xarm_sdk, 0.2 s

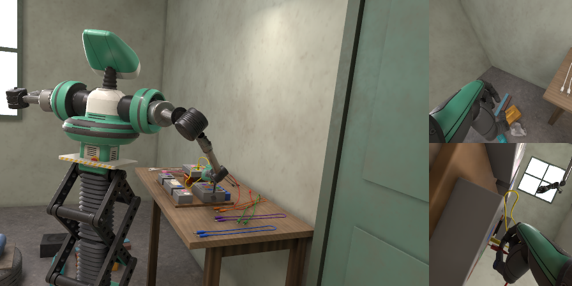R 292 -444 96, 94 -13 -31, 13 99 -2, 0, tips 19 35 106, 19 56 108, 7 45 62, -10 43 56, -22 42 50. L 429 353 278, 8 -29 -95, -97 -25 0, 10, tips 18 -29 106, 18 -64 108, 6 -43 74, -10 -40 66, -21 -39 60. Base. Camera -1290 -940 545, 94 31 -16, 32 -94 9
right.set_servo_cartesian([292.3, -443.6, 96.2, -176.3, 71.6, 175.9])
right.set_gripper_position(2)
right.move_thumb(18.5, 35.4, 105.9)
right.move_index(18.6, 55.8, 108.0)
right.move_middle(6.6, 45.4, 62.2)
right.move_ring(-10.1, 43.1, 55.8)
right.move_little(-21.9, 42.1, 50.4)
left.set_servo_cartesian([429.4, 352.7, 278.1, -179.9, -17.4, -75.6])
left.set_gripper_position(86)
left.move_thumb(17.6, -29.1, 106.4)
left.move_index(17.6, -64.4, 107.6)
left.move_middle(6.2, -43.3, 74.1)
left.move_ring(-9.6, -40.2, 66.3)
left.move_little(-21.4, -39.1, 60.0)
base.move(0.0, 0.0, 0.0)

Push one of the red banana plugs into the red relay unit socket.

right.set_servo_cartesian([291.7, -444.3, 87.9, -176.1, 71.5, 176.1])
right.set_gripper_position(0)
right.move_thumb(18.5, 47.9, 98.9)
right.move_index(21.6, 42.8, 98.0)
right.move_middle(6.6, 45.1, 62.0)
right.move_ring(-10.3, 43.0, 55.2)
right.move_little(-21.4, 42.2, 50.5)
left.set_servo_cartesian([429.7, 352.5, 278.0, -180.0, -17.4, -75.6])
left.set_gripper_position(89)
left.move_thumb(17.8, -29.1, 106.7)
left.move_index(17.6, -64.5, 107.7)
left.move_middle(6.1, -43.5, 73.6)
left.move_ring(-9.7, -39.9, 65.6)
left.move_little(-21.8, -39.1, 59.5)
